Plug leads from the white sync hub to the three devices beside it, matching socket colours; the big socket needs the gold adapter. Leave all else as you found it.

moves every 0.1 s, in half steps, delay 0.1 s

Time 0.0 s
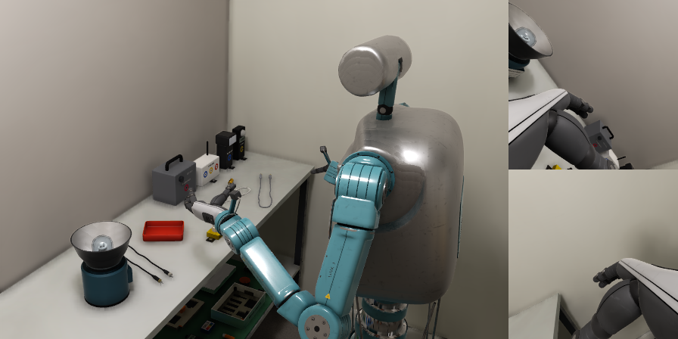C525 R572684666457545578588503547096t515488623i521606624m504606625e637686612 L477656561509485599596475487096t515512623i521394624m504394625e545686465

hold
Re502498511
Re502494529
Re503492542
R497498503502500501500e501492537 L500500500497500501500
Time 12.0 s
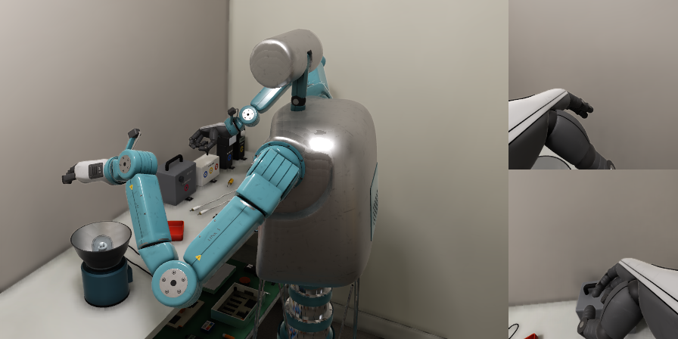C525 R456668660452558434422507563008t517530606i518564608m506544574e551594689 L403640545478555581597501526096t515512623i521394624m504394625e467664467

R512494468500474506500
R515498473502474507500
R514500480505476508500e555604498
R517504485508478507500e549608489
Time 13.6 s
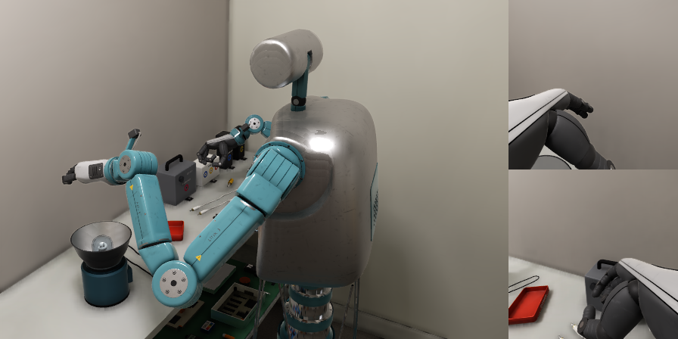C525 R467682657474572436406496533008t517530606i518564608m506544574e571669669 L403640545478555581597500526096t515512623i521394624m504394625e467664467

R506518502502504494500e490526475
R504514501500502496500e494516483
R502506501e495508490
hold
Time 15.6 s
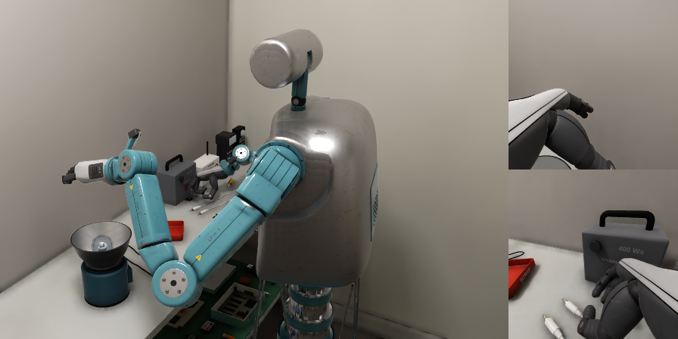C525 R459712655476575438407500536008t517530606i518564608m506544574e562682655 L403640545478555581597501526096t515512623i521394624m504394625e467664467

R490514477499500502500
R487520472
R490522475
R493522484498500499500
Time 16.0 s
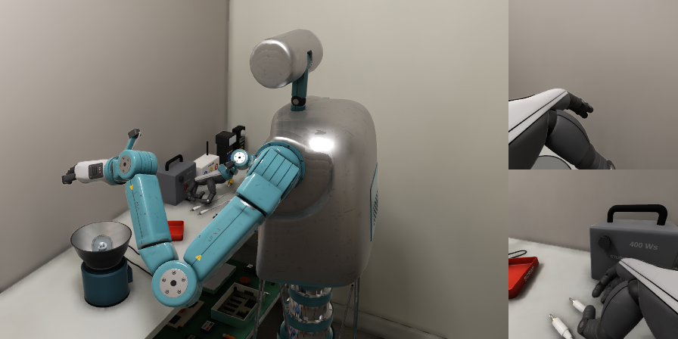C525 R457715650476574438407499536008t517530606i518564608m506544574e561684652 L403640545478555581597501526096t515512623i521394624m504394625e467664467

R497520492
R499520497
R499518497
R501512498
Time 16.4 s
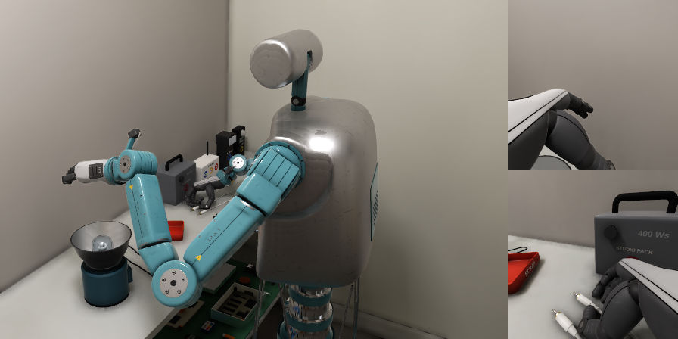C525 R456719649476574437407500536008t518530606i518563607m506544574e560685650 L403640545478555581597501526096t515512623i521394624m504394625e467664467

R501512498
Ri500501501
Rt499500501
R503510499
R503500499
R502492501501498498500t498500501i499502502
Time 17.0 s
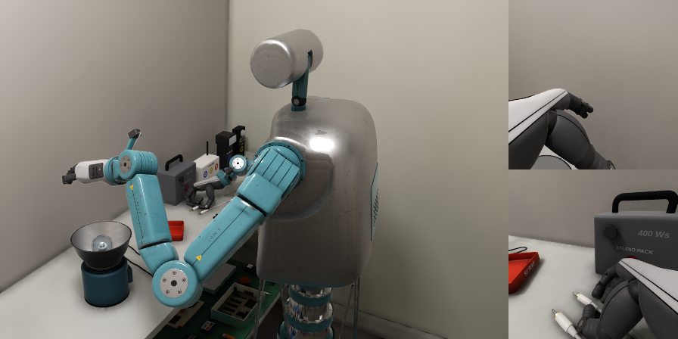C525 R456719649475574437407499536008t519531606i518563607m506544574e560685650 L403640545478555581597501526096t515512623i521394624m504394625e467664467

R501490503500494500500
R500492504500490500500
R501504503t501500500i500499499
R500512500
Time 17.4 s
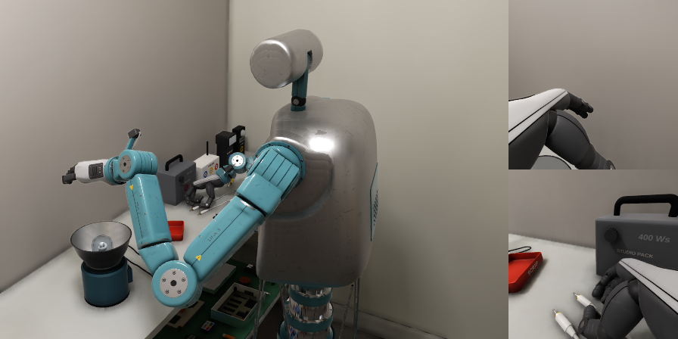C525 R457718649479574437405500532008t517531607i517564609m506544574e559684652 L403640545478555581597501526096t515512623i521394624m504394625e467664467

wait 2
R501504498
hold
Rt499502500i500498501
Rt499505500i500495501
hold
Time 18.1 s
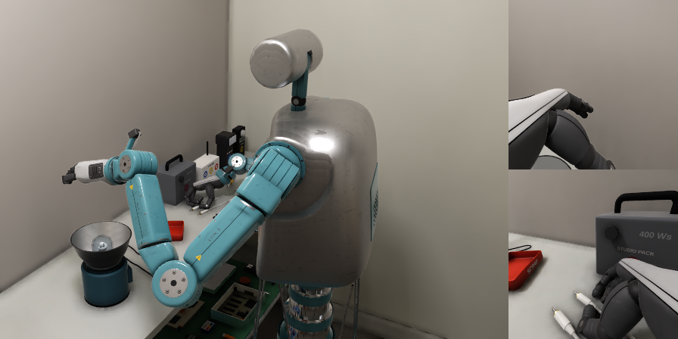C525 R456719649479574437405500532008t518531607i518563608m506544574e559684652 L403640545478555581597501526096t515512623i521394624m504394625e467664467

Ri501495500
Ri501494500
Rt500501500
Rt500497500i500499500
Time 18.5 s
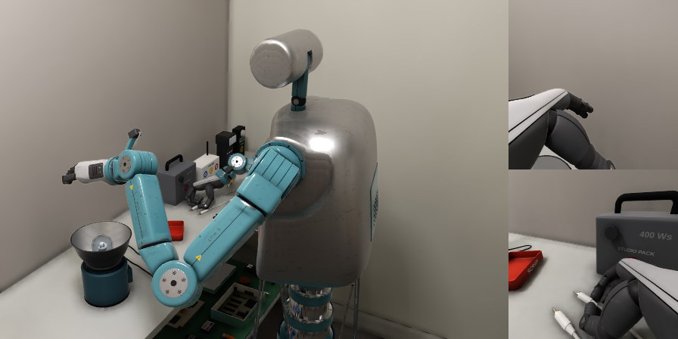C525 R456719649479574436405500531000t518535607i519557608m506544574e559684652 L403640545478555581597501526096t515512623i521394624m504394625e467664467

Rt500504497i501494496m500500498
Rt501512493i502489492m500500497
Rt502517490i503485489m500500497
Rm500500497
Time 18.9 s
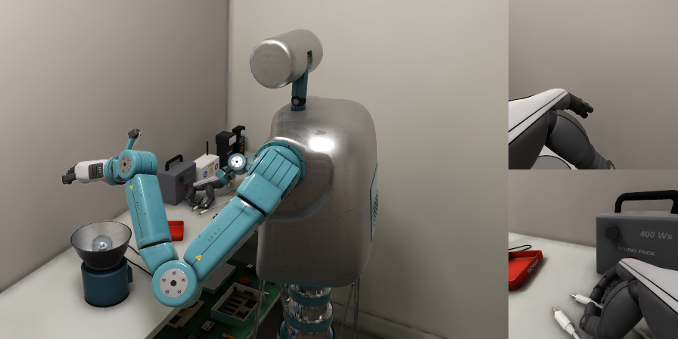C525 R456719649479574436405500531000t518535606i519555608m506544573e559684652 L403640545478555581597501526096t515512623i521394624m504394625e467664467

Rt502517490i502483489m500500497
Rm500500497
Rm500500497
Rm500500497
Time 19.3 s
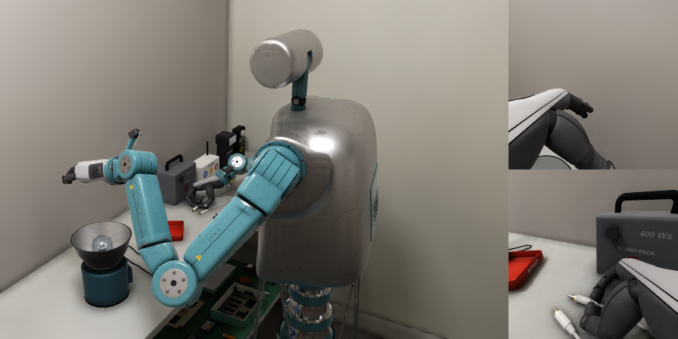C525 R457719649479574436405500531000t518536606i519555608m506544569e559684652 L403640545478555581597501526096t515512623i521394624m504394625e467664467

R500502500
R502494501m500500497
R504482500
R516468493t502516490i503484489m500500497
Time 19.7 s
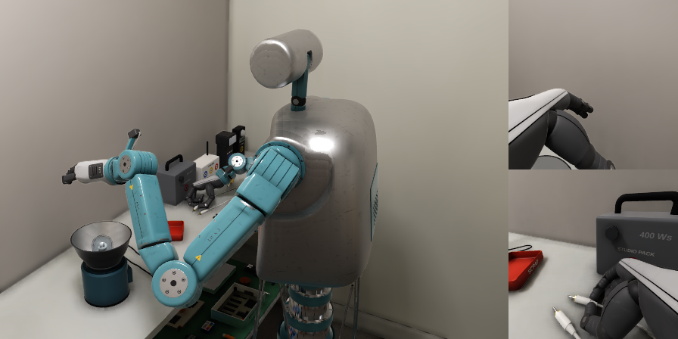C525 R457718649479574436405500531000t517536606i519555608m507544565e559684652 L403640545478555581597500526096t515512623i521394624m504394625e467664467

R529462486t502512493i503488492m500501498
R550472483500510500500t501508496i501492495m500501498e559500476
R566486480500522500500i502492495
R578498477500530500500t501509495i502491494
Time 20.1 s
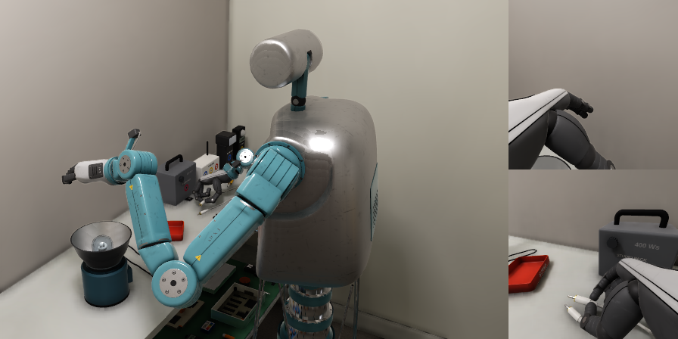C525 R465712646476575438407500536000t517536606i519555608m507545563e566683651 L403640545478555581597500526096t515512623i521394624m504394625e467664467

R580504477500532500500t501511494i502489493
R566508480501528498500t502513493i502488492
R545512483501520498500t502514491i502486490
R519520484500512500500t503513492i500487491
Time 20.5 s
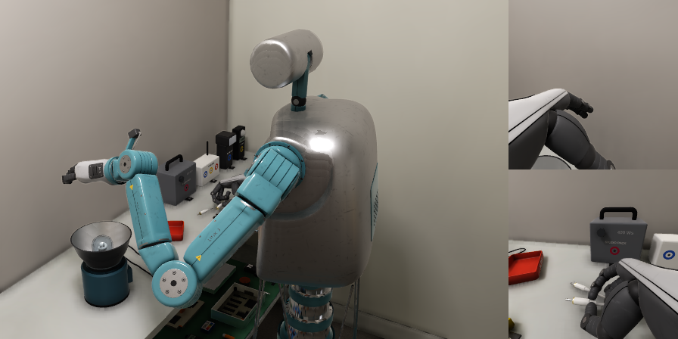C525 R479713642463575445417500555000t517536606i521555608m507545562e585682636 L403640545478555581597501526096t515512623i521394624m504394625e467664467

R501526481500504500500t502509495i500491494
R492526482t502508495i501492495
R491522486
R493512491
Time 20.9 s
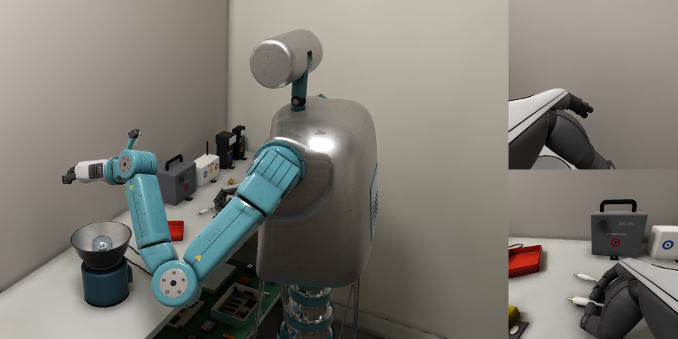C525 R480718639462575446419500558000t518535606i519555608m507545562e587682629 L403640545478555581597501526096t515512623i521394624m504394625e467664467

hold
R501502498
hold
Rt501506497i500494496
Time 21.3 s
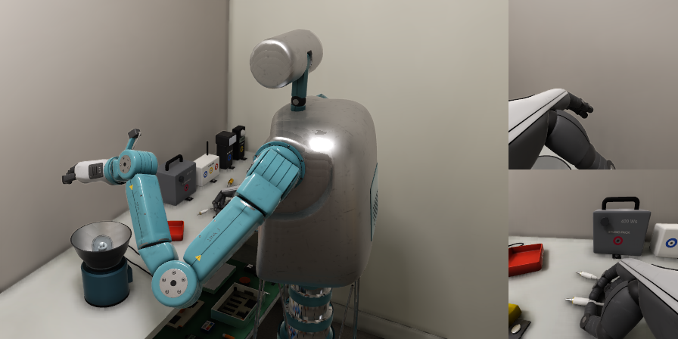C525 R479719638462575446419500558000t518535606i520555608m507545562e587683628 L403640545478555581597501526096t515512623i521394624m504394625e467664467

Rt500502499i500498499
Rt500499500i500501500
Rt500498500i501502500
Rt500497500i500503500
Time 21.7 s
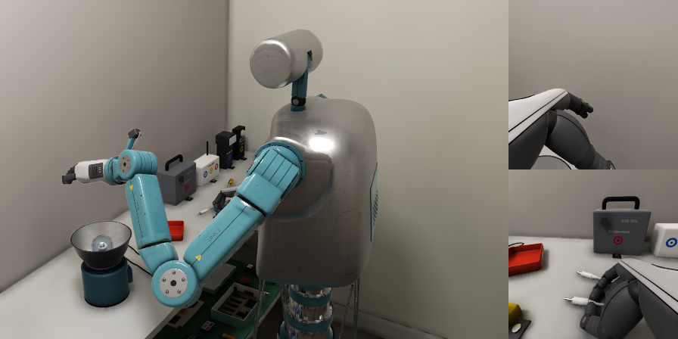C525 R479719638462575446418500558000t518535606i519555608m507545562e587683628 L403640545478555581597501526096t515512623i521394624m504394625e467664467

Rt500497500i500504500m500500501
Rt500493501i499509500m500499505
Rt500495501i499507500m500498507
Rt500497500i498505500m500498508
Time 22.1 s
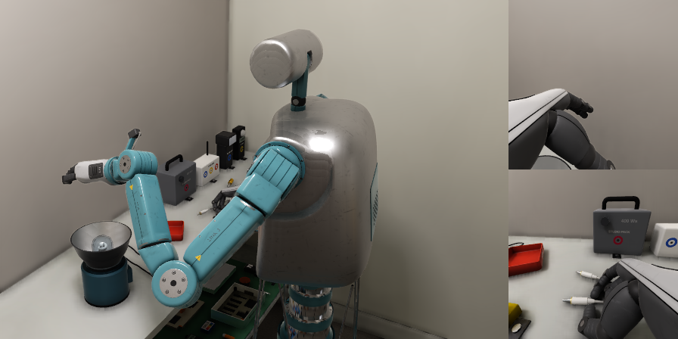C525 R479719638462575446418500558008t517530606i519562608m507544565e587683628 L403640545478555581597501526096t515512623i521394624m504394625e467664467

Rm500500506
Rm500501505
hold
hold
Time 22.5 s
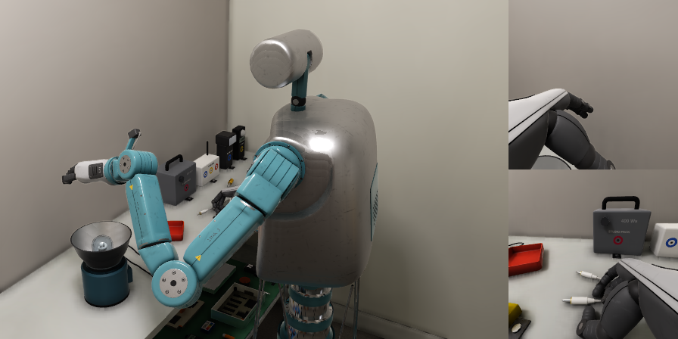C525 R479719638462575446418500558011t518529606i517565608m507543573e587683628 L403640545478555581597501526096t515512623i521394624m504394625e467664467

hold
R499484502t500497500i500503500
R501466503
R506446511
